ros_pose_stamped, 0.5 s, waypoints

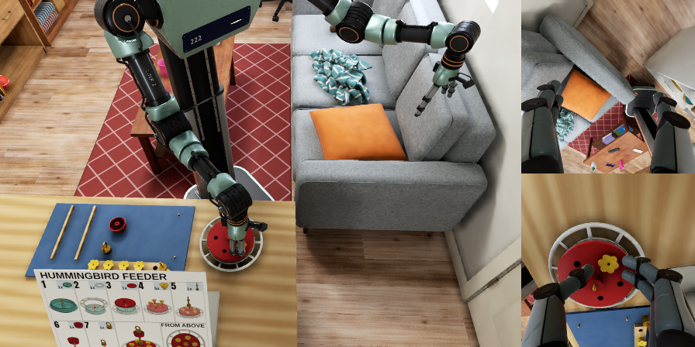R 528 -248 82, 0 0 -100, 70 -71 0, 40, tips 0 -29 145, 12 28 146, -12 28 146. L 599 488 274, 0 0 -100, 0 -100 0, 126, tips 0 75 145, 12 -74 147, -12 -74 147. Base. Camera 981 -487 1111, -48 35 -80, 61 79 -3
right_pose: {position: {x: 0.5283, y: -0.2479, z: 0.0821}, orientation: {x: -0.925, y: -0.381, z: 0.002, w: 0.001}}
right_gripper: {position: 0.0397}
right_thumb: {thumb_x: 0.0000, thumb_y: -0.0290, thumb_z: 0.1453}
right_index: {index_x: 0.0115, index_y: 0.0279, index_z: 0.1463}
right_middle: {middle_x: -0.0115, middle_y: 0.0276, middle_z: 0.1463}
left_pose: {position: {x: 0.5988, y: 0.4876, z: 0.2736}, orientation: {x: -1.000, y: -0.002, z: 0.000, w: 0.001}}
left_gripper: {position: 0.1261}
left_thumb: {thumb_x: 0.0000, thumb_y: 0.0751, thumb_z: 0.1455}
left_index: {index_x: 0.0115, index_y: -0.0741, index_z: 0.1465}
left_middle: {middle_x: -0.0115, middle_y: -0.0741, middle_z: 0.1465}
base: {forward: 0.0000, left: 0.0000, turn_left: 0.000}

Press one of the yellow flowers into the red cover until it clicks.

right_pose: {position: {x: 0.5151, y: -0.2331, z: 0.0829}, orientation: {x: -0.926, y: -0.378, z: 0.002, w: 0.001}}
right_gripper: {position: 0.0395}
right_thumb: {thumb_x: 0.0000, thumb_y: -0.0289, thumb_z: 0.1453}
right_index: {index_x: 0.0115, index_y: 0.0277, index_z: 0.1464}
right_middle: {middle_x: -0.0115, middle_y: 0.0285, middle_z: 0.1462}
left_pose: {position: {x: 0.5990, y: 0.4876, z: 0.2742}, orientation: {x: -1.000, y: -0.002, z: 0.002, w: 0.001}}
base: {forward: -0.0004, left: 0.0000, turn_left: -0.001}
